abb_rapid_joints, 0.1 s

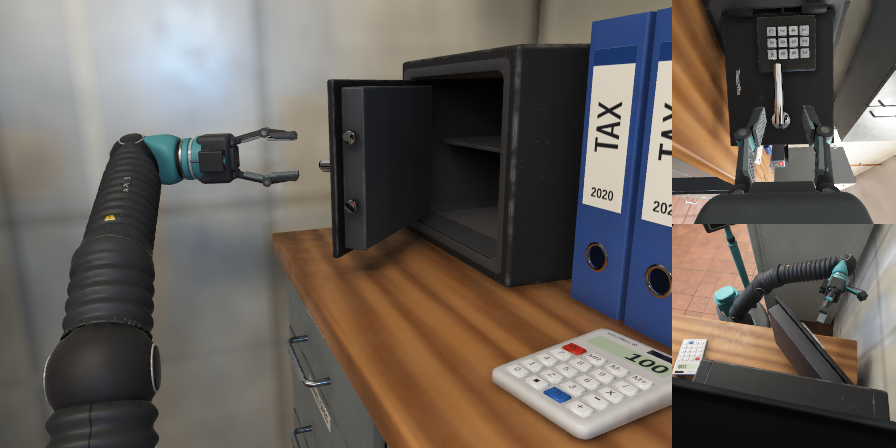R joints -41 30 39 -94 101 -21, 618 183 1019, 49 -87 0, 0 0 100, 48. Torso joints 48. Camera -59 -282 1113, 84 48 -24, 49 -87 -3
MoveAbsJ [-41.0,30.2,39.4,-94.2,101.2,-20.9], vmax, fine, tool0;
g_MoveTo 47.7;
Set_torso [48.4];

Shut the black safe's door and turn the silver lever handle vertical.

MoveAbsJ [-38.2,29.2,41.8,-92.9,98.2,-19.2], vmax, fine, tool0;
